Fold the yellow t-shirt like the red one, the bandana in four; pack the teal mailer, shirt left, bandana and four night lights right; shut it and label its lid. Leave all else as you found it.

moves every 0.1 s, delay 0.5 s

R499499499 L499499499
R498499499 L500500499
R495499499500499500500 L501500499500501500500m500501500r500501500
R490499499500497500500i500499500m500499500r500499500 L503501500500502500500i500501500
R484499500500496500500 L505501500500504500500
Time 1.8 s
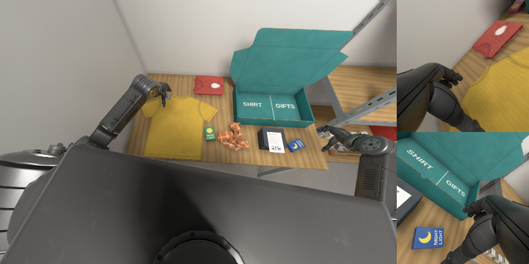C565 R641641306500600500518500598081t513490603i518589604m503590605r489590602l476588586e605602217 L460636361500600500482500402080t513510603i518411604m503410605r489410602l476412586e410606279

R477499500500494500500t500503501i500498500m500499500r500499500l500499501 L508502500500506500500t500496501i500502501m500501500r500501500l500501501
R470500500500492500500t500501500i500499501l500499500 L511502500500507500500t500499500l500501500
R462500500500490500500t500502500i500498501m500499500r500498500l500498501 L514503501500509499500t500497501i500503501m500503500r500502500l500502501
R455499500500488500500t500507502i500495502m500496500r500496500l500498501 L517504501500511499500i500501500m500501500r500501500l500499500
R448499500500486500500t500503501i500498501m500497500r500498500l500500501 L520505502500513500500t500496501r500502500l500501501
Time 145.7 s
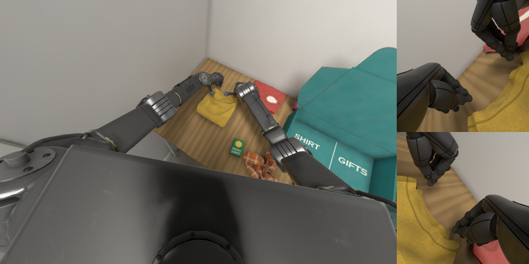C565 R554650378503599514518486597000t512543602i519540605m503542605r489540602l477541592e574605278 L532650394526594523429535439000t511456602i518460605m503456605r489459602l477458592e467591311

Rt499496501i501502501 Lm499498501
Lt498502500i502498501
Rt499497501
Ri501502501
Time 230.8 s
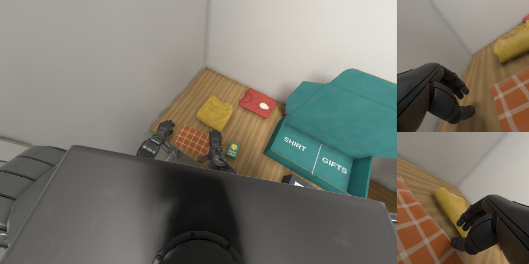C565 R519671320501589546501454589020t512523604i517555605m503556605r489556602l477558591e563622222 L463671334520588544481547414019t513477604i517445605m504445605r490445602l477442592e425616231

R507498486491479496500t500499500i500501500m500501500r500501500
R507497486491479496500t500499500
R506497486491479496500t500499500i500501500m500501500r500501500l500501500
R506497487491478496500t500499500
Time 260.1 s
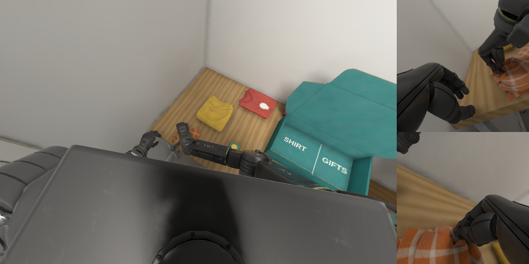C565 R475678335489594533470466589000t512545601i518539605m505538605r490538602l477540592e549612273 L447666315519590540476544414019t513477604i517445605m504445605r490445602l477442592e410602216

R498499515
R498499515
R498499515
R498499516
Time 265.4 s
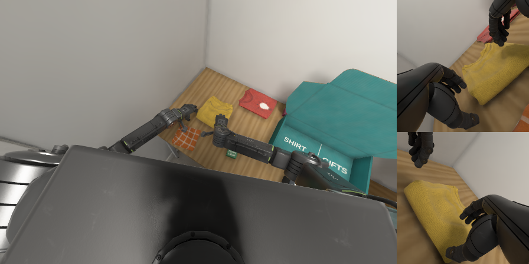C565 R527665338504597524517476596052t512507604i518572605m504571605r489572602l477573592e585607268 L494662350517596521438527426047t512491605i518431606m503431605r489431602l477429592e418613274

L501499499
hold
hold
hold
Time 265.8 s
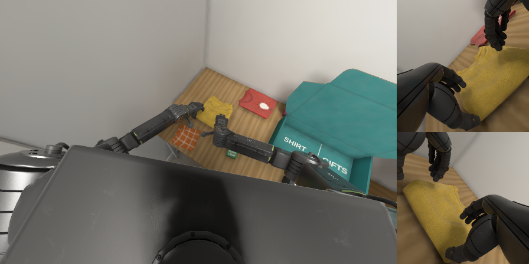C565 R527665338504597524517476596052t512507604i518572605m504572605r489572602l477574592e585607268 L501665355516597518433524430051t513493605i518429606m503428605r489428602l477426592e425612281

R500502499 L500501500
R500504499 L500504500
R500509500 L501508500
R501512501 L501512500
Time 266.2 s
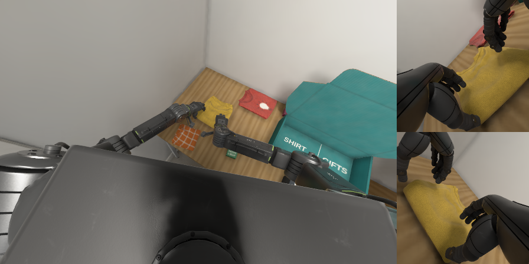C565 R527665338504597524517476596052t512507604i518572605m504572605r489572602l477575592e585607268 L502665355517597517433524430052t513493605i518428606m503428605r489427602l477426592e426612282

R501515501 L502515501
R501516501 L502517501
R501517501 L503517501
R501517502 L502517501
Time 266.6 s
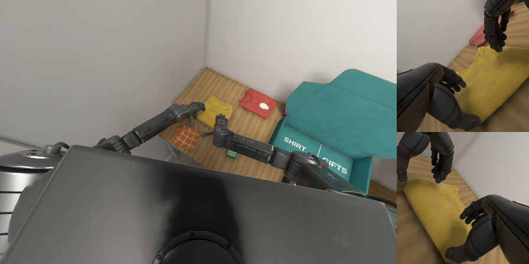C565 R527666338504597524517476596052t512507604i518572605m504572605r489572602l477575592e585607268 L502666355517597517433524430052t513493605i518428606m503428605r489427602l477426592e426612282

R501517502500500499500 L502516501
R501515502e492502504 L502515501
R501512501e494501504 L501512500
R501508500 L500509500
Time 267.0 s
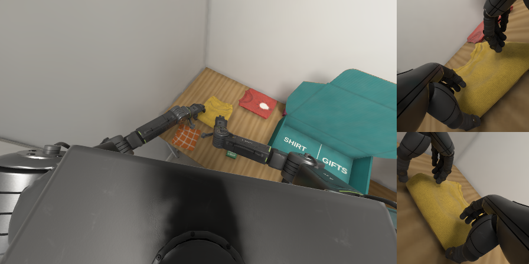C565 R528671339504597524517476596052t512507604i518572605m504572605r489572602l477575592e583608267 L503672356517597517433524430052t513493605i518428606m503428605r489427602l477426592e428613283

L500505500
R500502499
hold
hold
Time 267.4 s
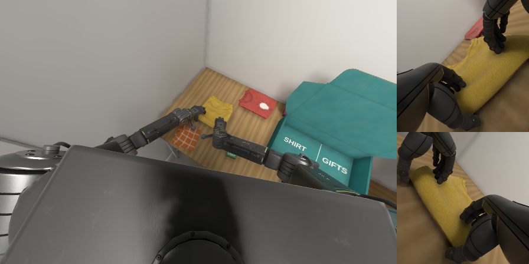C565 R528677339505597524516476596052t512507604i518572605m504572605r489572602l477575592e580610267 L504677357517597517433524430052t513493605i518428606m503428605r489427602l477426592e431613284

hold
Lt500501500
R500500500
R500500500500500501500 L501501499
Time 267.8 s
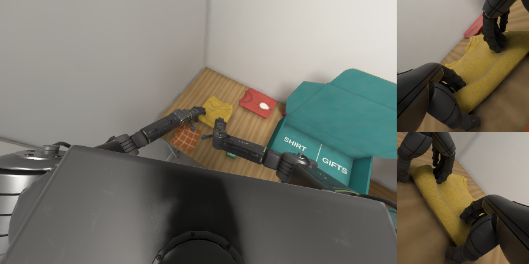C565 R528679340505597524516476596052t512507604i518572605m504572605r489572602l477575592e580610268 L504679357517597518433524430052t513493605i518428606m503428605r489427602l477426592e432613284

R500501501t500499500
Rt501501500i500499500m500499500r500499500 Lt501500500m500501500r500501500l500501500
Rt501504500i500498500r500494500l500494500 L501501499t501498500r500505500l500505500
R501502501t501510500i500496500m500498500l500493500 L502502500t501492500i500503500m500502500r500506500l500505500
R501502502t501516499i500493500m500496500r500495500 L502502501t501486499i500506500m500504500
R501501502t501520497i500489499m500494499r500497500l500497499 L503502501t502480497i500510499m500506499r500503500l500502500
R500500502t501514497i500490499m500493499r500495500l500496500 L503500502t501483497i500510499m500507499r500504500l500504500
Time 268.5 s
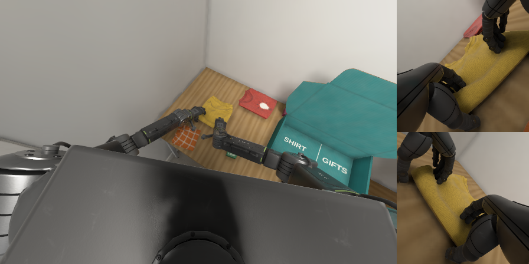C565 R528679340504597524517476596053t512507604i518572605m504572605r489572602l477575592e580610268 L504679357517597517433524430052t512493605i518428606m503428605r489427602l477426592e432613285

R500500502t500505499m500494499r500493500l500494500 Lt500491499i500508499m500507500r500507500l500507500
R500500502t500499501m500495500r500493500l500493500 L502499501t500499500m500506500r500508500l500507500
R501500502t499496501r500494500l500494500 L502501501t500503501r500507500l500507500
R501500502t499497501l500496500 L502501501i500501500m500503500r500505500l500505500
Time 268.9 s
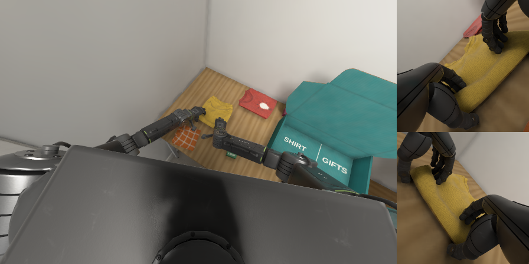C565 R528679341504597524517476596041t513515604i518568605m504569605r489567602l477568592e579610269 L504679357516597517433524430044t512487604i518431606m503430605r489433602l477431592e433613285

R501501502r500497500 L502502502t500502501
R501501502t500504499i500497500m500498500 Lt500496500i500503500m500503500
R501501502t501507499i500496500m500497500l500499500 L502501501t500495499i500504500m500503500r500502500l500501500
R501500502t501514497i500493499m500496500 L502501501t501488497i500507499m500505499r500503500l500502500
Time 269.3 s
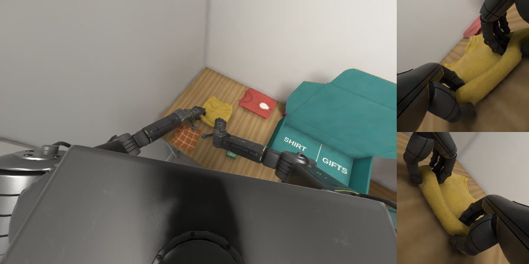C565 R528680341504597524517476596022t514526602i518559605m504561604r489560602l477561592e579610269 L505679358517597517433524430021t513473603i518440605m503438605r489439603l477438592e434613285

R501500503t501513496i500492498m500495499r500498500l500498500 L503501502i500507498m500505499l500503500
Rt500509497r500497500l500497500 Lt500492498i500505499r500503500
R500501501t500502500i500496500m500497500r500496500l500496500 Lt499498500i500503500m500503500l500502500
Rt499498501i500498500m500499500 Lt499501500i500501500m500501500l500502500
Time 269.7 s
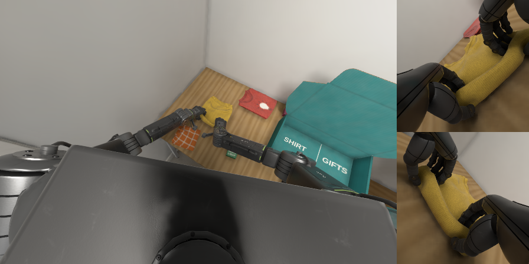C565 R529680342504597524517476596022t513524603i518558604m504559604r489556602l477557592e578609269 L506680359517597518433524430021t513476603i518442605m503441605r489444603l477443592e435613286

Rt499496501i500499500r500497500 Lt499501500r500502499
Rt499497501m500499500r500497500l500498500 Lt499501500l500502500
Rt499497501 Lt499501501i500500501m500501501
Rt500498501i500500501m500500501 Lt499502501i500499501r500501500
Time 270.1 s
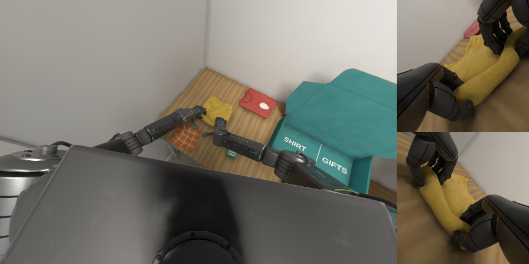C565 R529680344504597524517476596009t514533601i518554604m504555604r489554602l477555592e578609270 L507680359517597518433524430012t514470603i518446604m503444604r489447603l477445592e436613287

Rt500498501i500501501 Lm500500501
Lm500501500r500502500
Li500501500
R501501500r500500499l500502500 Li500501500r500499500l500499500
Ri500499500m500498500r500502499l500504500 L501501500t500499500i500502500m500502500r500497500l500497500
